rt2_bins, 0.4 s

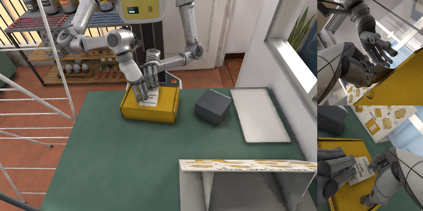R 697 29 110, -4 -3 -100, 87 50 -5, 75, tips 11 6 133, 25 97 135, 6 97 135, -12 97 131. L 662 79 107, 88 14 -45, -46 10 -88, 0, tips 18 -44 133, 25 -56 135, 6 -56 135, -11 -50 130. Base. Camera 1301 173 690, -66 -7 -75, -3 100 -7

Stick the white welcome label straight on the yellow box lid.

0 128 129 121 128 128 128 71 128 128 128 128 128 128 128 128 128 128 128 128 128 128 128 128 128 128 255 130 137 132 130 122 131 129 126 129 128 128 128 128 128 128
